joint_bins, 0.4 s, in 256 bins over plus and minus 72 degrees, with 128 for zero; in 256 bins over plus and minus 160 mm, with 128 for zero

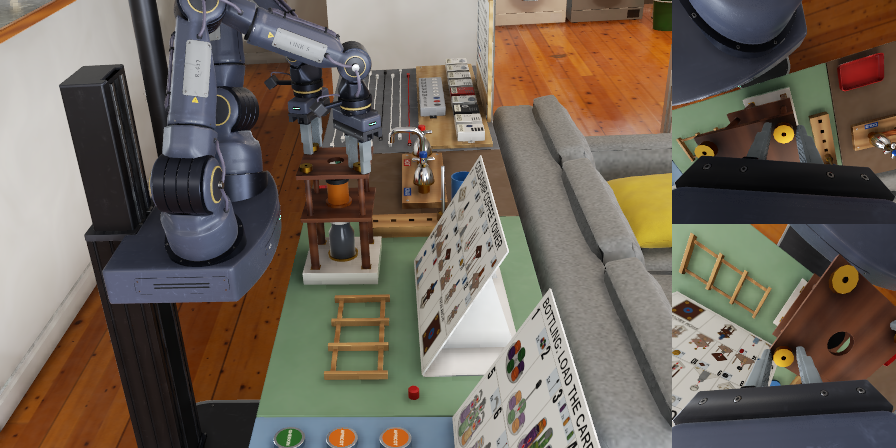R joints -84 53 -65 102 32 64 152, 366 30 282, 0 0 -100, -62 79 0, 35. L joints -15 -1 12 135 -21 58 -162, 254 151 282, 0 0 -100, 37 93 0, 35. Torso joints 586. Base. Camera 474 -1479 933, -10 88 -46, 99 7 -7

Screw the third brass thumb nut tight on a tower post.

134 120 140 128 116 124 90 81 129 128 129 128 128 128 176 81 128 128 128 128
